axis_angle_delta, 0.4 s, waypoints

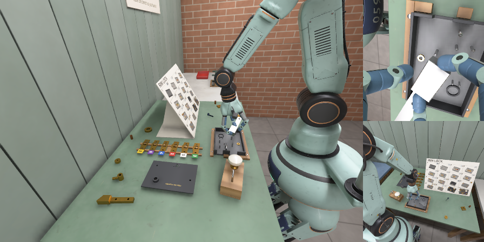R 230 -72 109, -25 -1 -97, 90 -38 -23, 41, tips 0 -22 142, 30 10 145, -30 11 145. Base. Camera 317 599 524, 21 -85 -49, -98 -21 -6

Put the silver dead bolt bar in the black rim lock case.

position: -0.3 5.6 -2.2; rotation: 0.32 0.23 0.92 20.6; gripper: 2.6; thumb: 0.0 0.0 0.0; index: -1.9 -0.3 -0.6; middle: 1.8 -0.4 -0.6
base: 0.0 0.0 0.0
